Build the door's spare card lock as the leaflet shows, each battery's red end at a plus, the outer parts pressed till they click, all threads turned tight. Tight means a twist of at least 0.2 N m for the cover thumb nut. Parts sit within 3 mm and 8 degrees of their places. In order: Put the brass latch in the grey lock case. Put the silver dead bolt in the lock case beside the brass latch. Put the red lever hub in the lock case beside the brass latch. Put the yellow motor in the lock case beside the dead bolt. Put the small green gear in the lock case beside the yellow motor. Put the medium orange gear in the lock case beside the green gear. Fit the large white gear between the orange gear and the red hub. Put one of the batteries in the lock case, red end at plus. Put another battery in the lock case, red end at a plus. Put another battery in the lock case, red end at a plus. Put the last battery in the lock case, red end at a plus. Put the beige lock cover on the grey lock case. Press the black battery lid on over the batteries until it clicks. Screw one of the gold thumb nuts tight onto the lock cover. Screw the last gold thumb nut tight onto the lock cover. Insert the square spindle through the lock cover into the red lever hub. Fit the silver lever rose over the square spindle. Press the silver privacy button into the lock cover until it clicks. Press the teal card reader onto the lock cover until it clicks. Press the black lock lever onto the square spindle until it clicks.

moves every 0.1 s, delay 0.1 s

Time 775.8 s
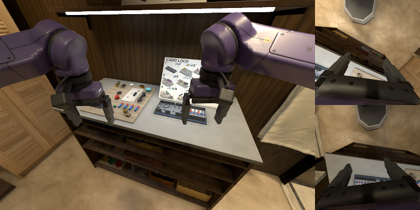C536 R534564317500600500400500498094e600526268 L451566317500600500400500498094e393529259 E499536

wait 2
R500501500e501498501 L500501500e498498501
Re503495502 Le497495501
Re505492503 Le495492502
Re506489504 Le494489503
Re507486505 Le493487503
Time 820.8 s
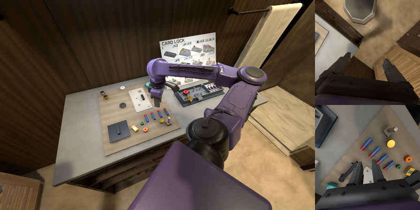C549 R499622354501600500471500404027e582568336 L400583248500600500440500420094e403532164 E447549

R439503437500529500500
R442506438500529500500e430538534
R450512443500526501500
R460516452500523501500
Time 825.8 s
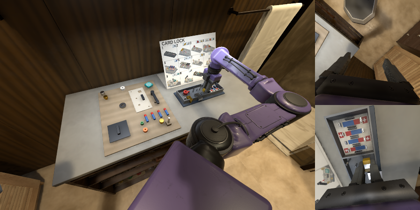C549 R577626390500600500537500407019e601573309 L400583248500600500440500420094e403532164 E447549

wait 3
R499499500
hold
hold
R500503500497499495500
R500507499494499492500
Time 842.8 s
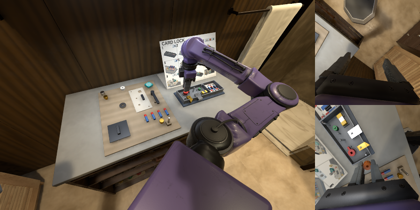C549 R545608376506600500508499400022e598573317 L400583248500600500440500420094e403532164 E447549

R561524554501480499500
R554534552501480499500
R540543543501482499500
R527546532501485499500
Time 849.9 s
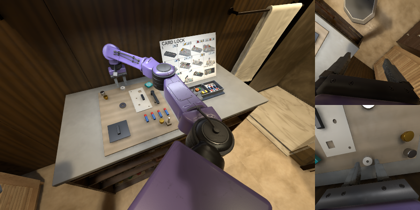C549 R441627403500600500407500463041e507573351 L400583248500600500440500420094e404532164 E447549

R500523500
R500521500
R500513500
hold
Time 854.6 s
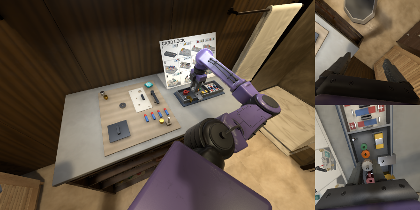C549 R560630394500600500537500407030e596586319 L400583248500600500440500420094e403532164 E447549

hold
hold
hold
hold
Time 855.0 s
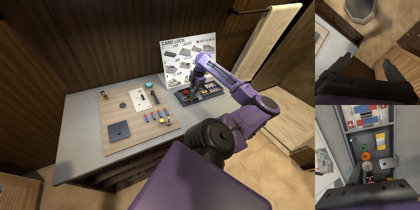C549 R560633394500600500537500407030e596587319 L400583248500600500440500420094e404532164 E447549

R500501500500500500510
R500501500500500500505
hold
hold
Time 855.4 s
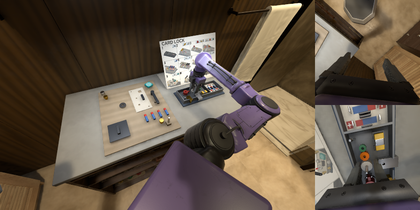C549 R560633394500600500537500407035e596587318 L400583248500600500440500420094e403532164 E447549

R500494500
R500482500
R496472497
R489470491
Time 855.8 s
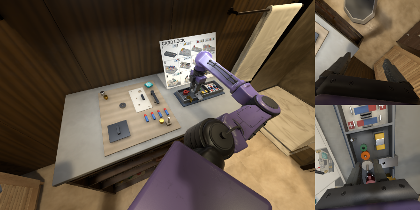C549 R560629394500600500537500407035e596585319 L400583248500600500440500420094e403532164 E447549

R477474480500500500525e502494498
R464481467e504496494
R452488457
R444493450
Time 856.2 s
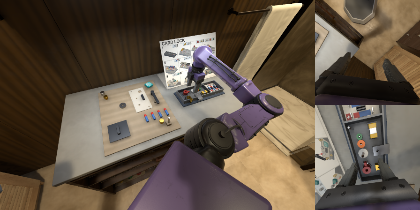C549 R551622386500600501537500407060e597584317 L400583248500600500440500420094e403532164 E447549

R440496447
R438499445499499500500
R438502445
R439506445
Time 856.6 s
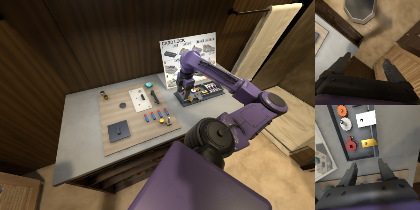C549 R535621372500600501537500407060e597581317 L400583248500600500440500420094e404532164 E447549

R444511449
R451516455
R464516466
R478511479
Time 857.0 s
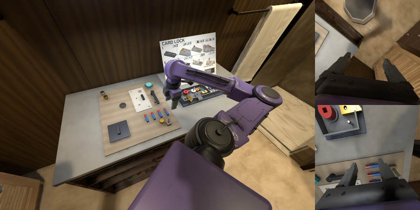C549 R516625355501600500538500407060e593578324 L400583248500600500440500420094e404532164 E447549

hold
hold
hold
hold
R500510500
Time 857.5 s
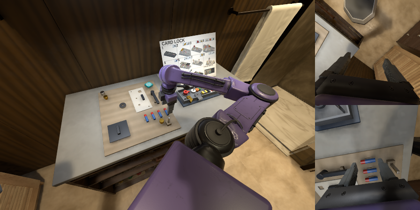C549 R514626353500600500538500407060e592578325 L400583248500600500440500420094e403532164 E447549

R500518500
R500522500500501500500
R500519499
R500512499
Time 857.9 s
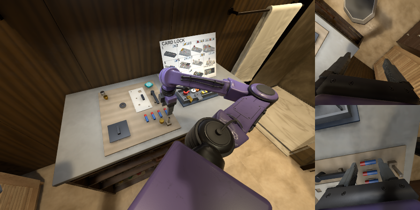C549 R514631353500600500537500407060e593579325 L400583248500600500440500420094e404532164 E447549

hold
R500502500
R500501500500500500460
R500500500500500500460
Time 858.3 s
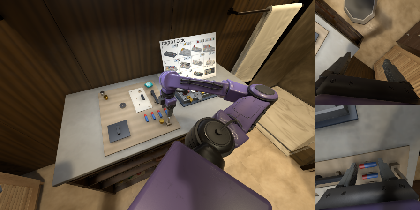C549 R514633353500600500537500407060e593579325 L400583248500600500440500420094e404532164 E447549

R500500500500500500460
R500500500500500500490
R500498500500500500490
R502485501500500500490
R506470504
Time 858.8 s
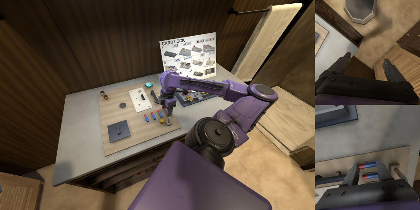C549 R514633353500600500537500407049e593579325 L400583248500600500440500420094e404532164 E447549

R519456512
R534450522
R551455533500500500500
R564464541
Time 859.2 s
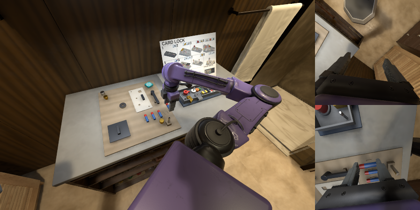C549 R520621357500600500537500407049e596578321 L400583248500600500440500420094e404532164 E447549

R572477546e513509475
R577488549
R578495550
R579499550
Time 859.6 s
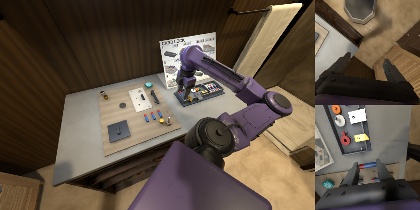C549 R541613371499600500537500407049e599581314 L400583248500600500440500420094e404532164 E447549

R580502550
R580506550
R578513549e492516511
R574521547e488520516
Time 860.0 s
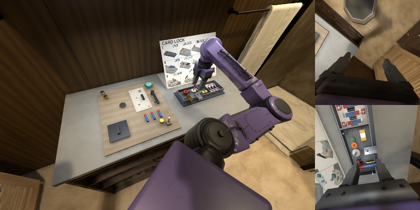C549 R562613384499600499537500407049e599583313 L400583248500600500440500420094e404532164 E447549

R562531539
R548538530
R529531518
R515519509
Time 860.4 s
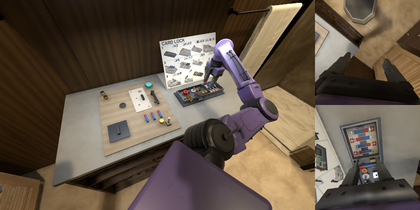C550 R584622398499600499537500407049e595591318 L400583248500600500440500420094e403532163 E447549

hold
hold
hold
hold
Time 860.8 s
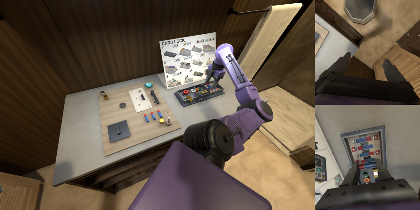C549 R586626399500600500537500407049e595592319 L400583248500600500440500420094e403532164 E447549

hold
R500507500
R500513499500501500500
R500517499
R500516500
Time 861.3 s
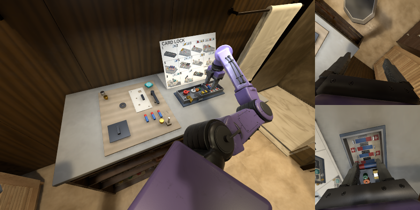C549 R587629399500600500537500407049e595593318 L400583248500600500440500420094e404532164 E447549

R500511500
hold
hold
hold
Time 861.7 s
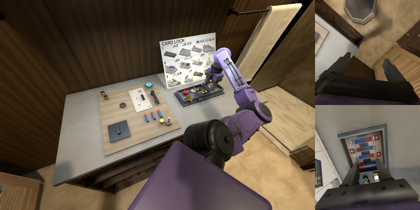C549 R586630400500600500536500407049e594594318 L400583248500600500440500420094e404532164 E447549

R500504500499500500510
R500504500499500500504
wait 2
R500504500500500500500
hold
R501501500
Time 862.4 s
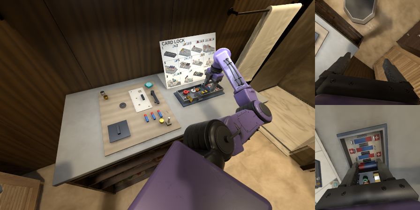C549 R586631400500600500536500407053e594594318 L400583248500600500440500420094e404532164 E447549

R501498500
R501493500
R500488500
R500485500e499497503
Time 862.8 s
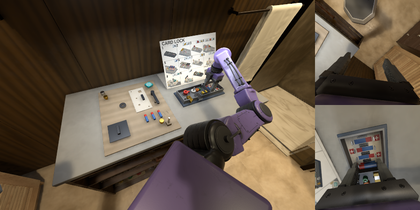C550 R587629399500600500536500407053e595593318 L400583248500600500440500420094e403532164 E447549

hold
hold
R500498500
hold
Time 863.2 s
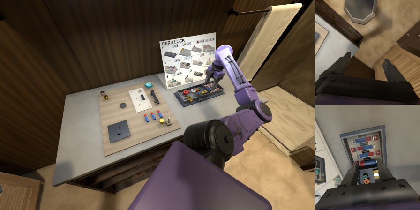C549 R587627399500600500536500407053e594593318 L400583248500600500440500420094e404532164 E447549

hold
R500499499500500500473
hold
R500500500
hold
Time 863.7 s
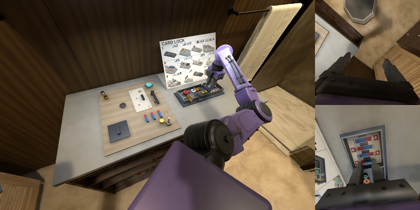C549 R587627399500600500536500407026e594593318 L400583248500600500440500420094e403532164 E447549

R500501500
R500506500
R500513500
R500519500
R500521500
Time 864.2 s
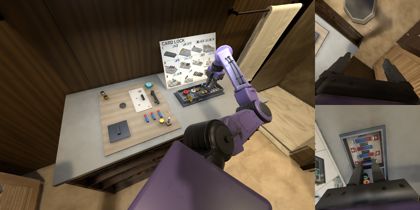C549 R586628399500600500537500407026e594593318 L400583248500600500440500420094e403532164 E447549

R500517500
R501515500
hold
hold
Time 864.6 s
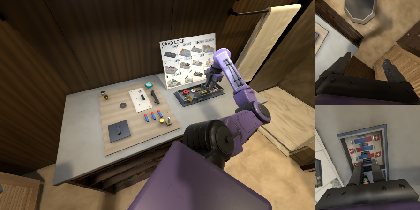C549 R587631400501600501537500407026e594594319 L400584248500600500440500420094e404532165 E447549

hold
R501507500
R500499500
R499487500
R496475498
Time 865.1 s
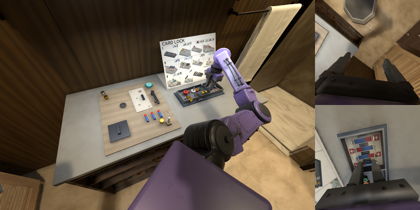C549 R586630399500600500537500407026e594594318 L400583248500600500440500420094e403532164 E447549

R482465491
R465464481500500500532e506485497
R446471472
R434480466
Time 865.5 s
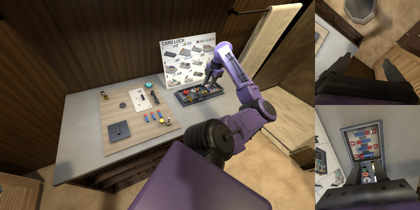C549 R578620395500600501536500407058e596589317 L400583248500600500440500420094e403532164 E447549

R426489461
R423494458
R423497455
R423499454499499501500e499491505
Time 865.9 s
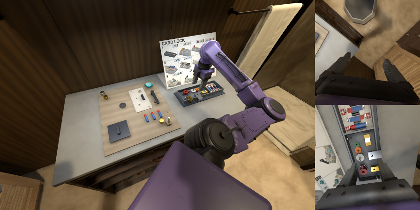C549 R556616384501600501536500407058e598585315 L400583248500600500440500420094e403532164 E447549

R423500453
R424501452
R425502451
R426504450
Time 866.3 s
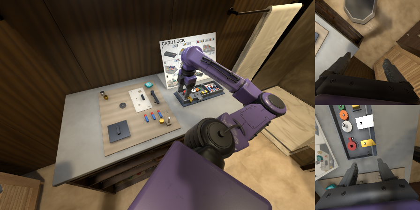C550 R532617369501600500537500407058e596581319 L400583248500600500440500420094e403532164 E447549

R428510450
R431516451
R442525457
R455530465
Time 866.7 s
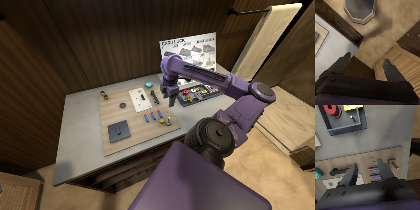C549 R511621355501600500537500407058e590578329 L400583248500600500440500420094e404532164 E447549

R472525477
R485515488
hold
hold
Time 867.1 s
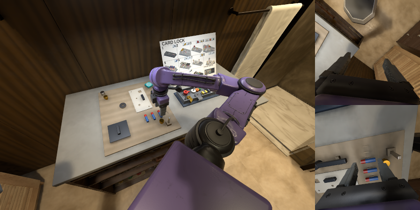C549 R504627349500600500537500407058e586577333 L400583248500600500440500420094e404532164 E447549

hold
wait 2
R500509500
R501517499
R501521499
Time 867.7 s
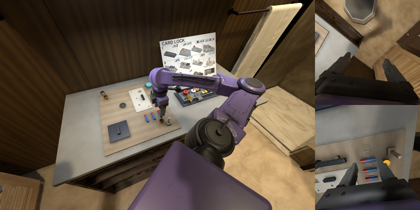C549 R504629349500600500537500407058e586577333 L400583248500600500440500420094e403532164 E447549

R501519499
R500512500
hold
hold
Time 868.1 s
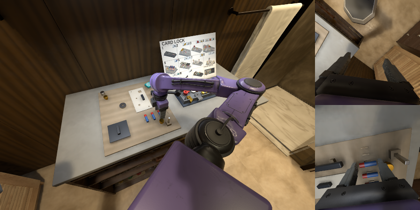C549 R504633349500600500537500407058e586578333 L400583248500600500440500420094e403532164 E447549

R500501500500500500460
R500500500500500500460
R500500500500500500460
R500500500500500500490
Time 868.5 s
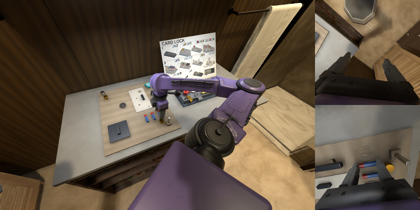C549 R504634349500600500537500407049e586578333 L400583248500600500440500420094e403532164 E447549

R500498500500500500490
R500487500500500500490
R501475501500501500500
R508467505500511500500
R517466512500522500500
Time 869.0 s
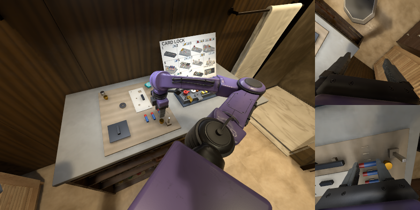C550 R504629349500600500537500407049e586578333 L400583248500600500440500420094e403532164 E447549

R527471519500533500500
R533478524500538499500
R537485526500541499500
R539490528500542499500
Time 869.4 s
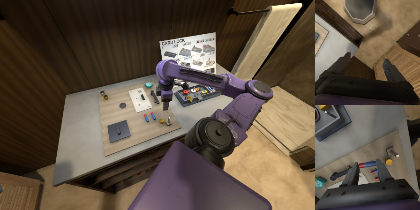C549 R513620356500600500499500400049e591577327 L400583248500600500440500420094e403532164 E447549

R540493528500542500500
R541495528500542500500
R542497527500542500500
R542499527500542499500
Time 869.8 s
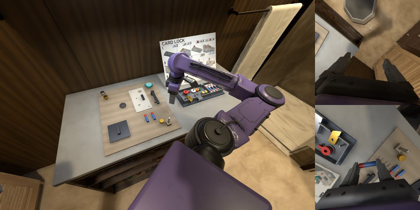C549 R524618363499600500460499408049e595577322 L400583248500600500440500420094e403532164 E447549

R542499527500542499500
R542500527500542499500
R542500527501542499500
R542500526501542500500e506497488
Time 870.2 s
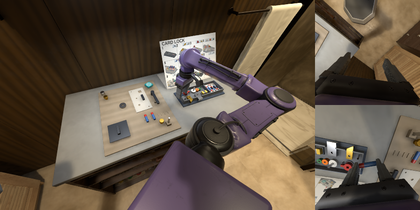C549 R537618372500600499424499435049e598575316 L400583248500600500440500420094e403532164 E447549

R542499526501542500500
R543500525500542500500
R543500525500542500500
R543500525500542499500
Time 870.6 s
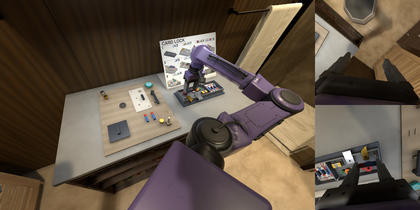C549 R550618380500600500403500475049e600574313 L400583248500600500440500420094e404532164 E447549

R543499525501542499500
R544500524500542499500
R544501523501542500500e500496500
R544502523500542500500
